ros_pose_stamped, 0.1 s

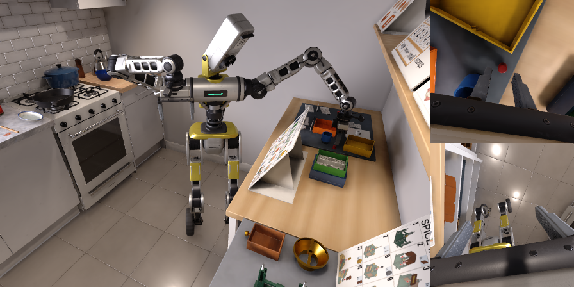R 364 -173 1185, 0 0 -100, 0 -100 0, 110. L 199 642 942, 0 0 -100, 92 -39 0, 36. Base. Camera 1286 -83 1632, -84 6 -53, 7 100 0
right_pose: {position: {x: 0.3643, y: -0.1733, z: 1.1847}, orientation: {x: -1.000, y: 0.000, z: 0.000, w: 0.000}}
right_gripper: {position: 0.1100}
left_pose: {position: {x: 0.1995, y: 0.6422, z: 0.9416}, orientation: {x: -0.835, y: -0.551, z: 0.000, w: 0.001}}
left_gripper: {position: 0.0358}
base: {forward: 0.0000, left: 0.0000, turn_left: 0.000}

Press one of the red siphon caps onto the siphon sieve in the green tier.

right_pose: {position: {x: 0.3645, y: -0.1731, z: 1.1847}, orientation: {x: -1.000, y: 0.000, z: 0.000, w: 0.001}}
left_pose: {position: {x: 0.1994, y: 0.6423, z: 0.9396}, orientation: {x: -0.835, y: -0.550, z: 0.001, w: 0.002}}
